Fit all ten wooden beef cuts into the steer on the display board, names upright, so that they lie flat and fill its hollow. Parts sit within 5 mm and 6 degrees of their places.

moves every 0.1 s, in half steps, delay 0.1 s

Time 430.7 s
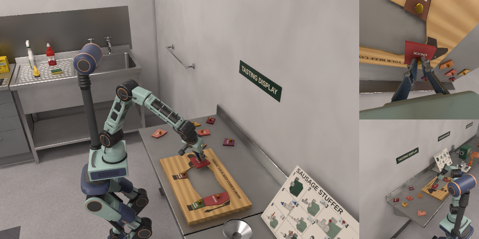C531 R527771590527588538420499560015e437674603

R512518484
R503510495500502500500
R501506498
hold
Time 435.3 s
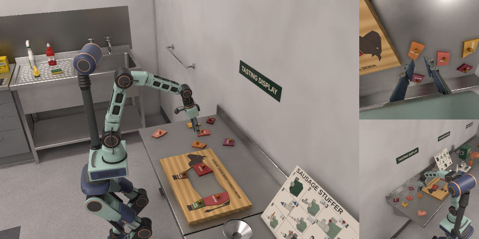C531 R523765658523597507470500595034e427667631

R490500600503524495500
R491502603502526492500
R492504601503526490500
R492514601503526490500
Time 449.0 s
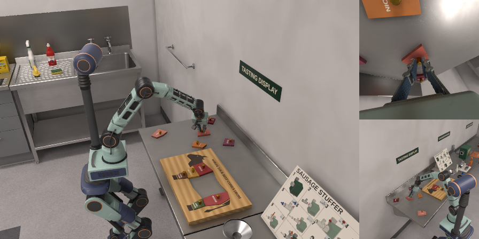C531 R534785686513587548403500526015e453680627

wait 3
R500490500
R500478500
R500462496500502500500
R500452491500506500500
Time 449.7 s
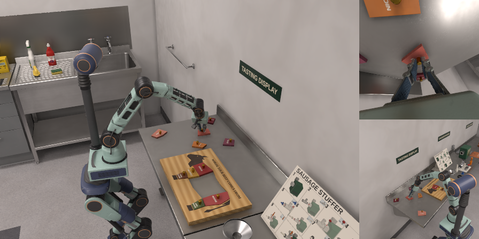C531 R534781686513587548403500526015e451678627

R497442480500514500500
R499442469500522500500
R497448460502528501500
R497458452502534501500
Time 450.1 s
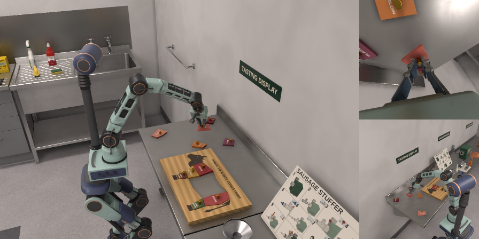C531 R534769681519587546408500539015e441672627

R497474448500538500500
R499488449500538500500
R499498449500538500500
R497500448500538500500
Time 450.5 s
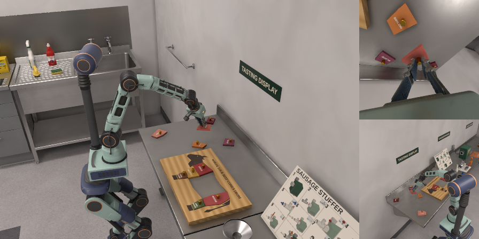C531 R534764669531586540422499563015e431668626

R497500448499538502500
R500500447497540501500
R499500449498538499500
R499500449500538500500
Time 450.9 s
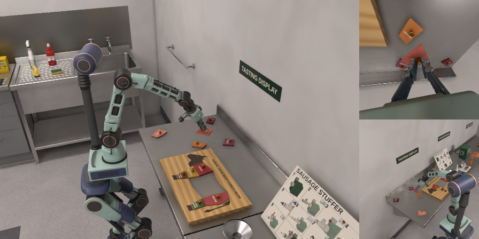C531 R533764658542586528444500583015e424666627

R500500447499538502500
R499500449499538502500
R499498449500540500500
R499500449500540500500
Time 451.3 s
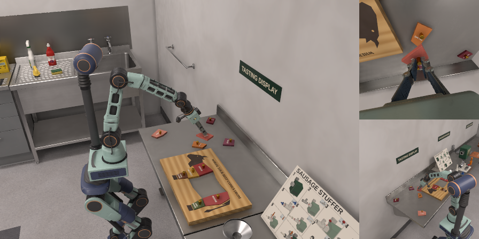C531 R533764646548587515470499595015e420665628

R500500447500538500500
R500500447500538500500
R502500448500540500500
R502500448500540500500
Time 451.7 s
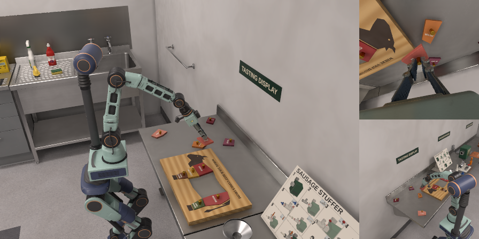C531 R533764636550586503495499600015e419665628

R502500448499540502500
R502500448500540500500
R503500449498540499500
R502500448498540499500
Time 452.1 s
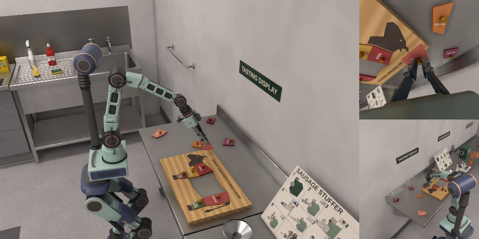C531 R533764624548587486529499596015e421665629

R501500450500538500500
R502500448500538500500
R502500448500538500500
R503500449500538500500
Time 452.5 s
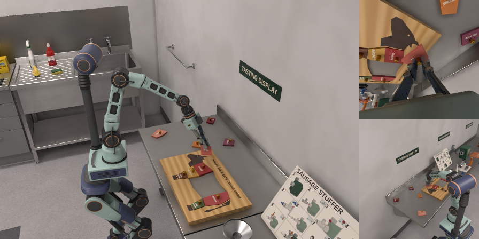C531 R534764612542587473555499583015e425666631

R504500447500540500500
R503500449500538500500
R503500449498538499500
R503498449498538499500
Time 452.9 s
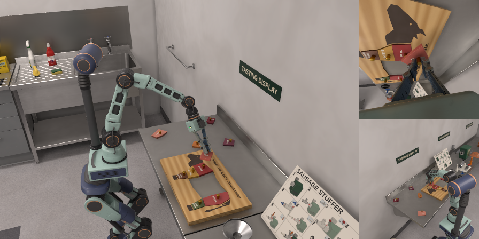C531 R535764601532587462577499563015e432669633

R503500449500538500500
R503500446500538500500
R505502446500538500500
R504506447498538499500
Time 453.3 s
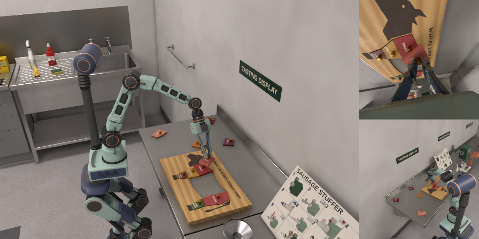C531 R535764590521587455591499541015e439672634

R504518447498538499500
R503528449498536499500
R504532456500530500500
R503530465500524500500
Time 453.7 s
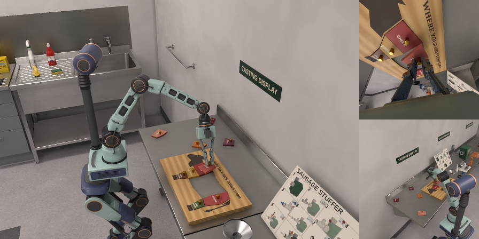C531 R536768579507586450599499514015e450678634

R502524476498516499500
R502518488498508499500
R500512496500504500500
R500506500
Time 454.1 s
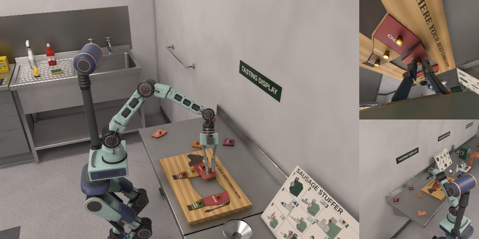C531 R537774573501586449600499500015e457683633

R500502500
hold
hold
R500500500
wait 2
R499502502
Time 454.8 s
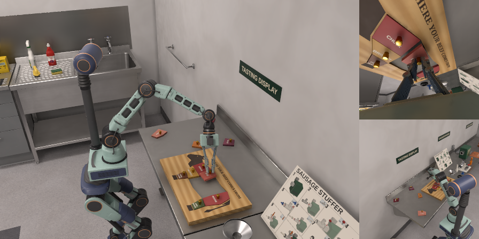C531 R537775573500586449600499500015e458683633

R499506502
R500508500
R500512500
R500514500
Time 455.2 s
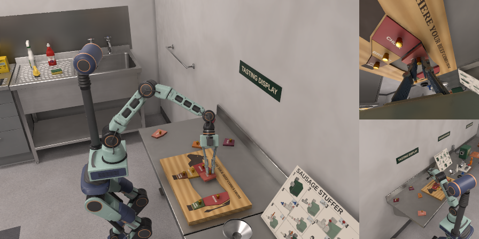C531 R537776573500586449600499500015e458684633

R499514502
R501512503
R503508504
R503504504
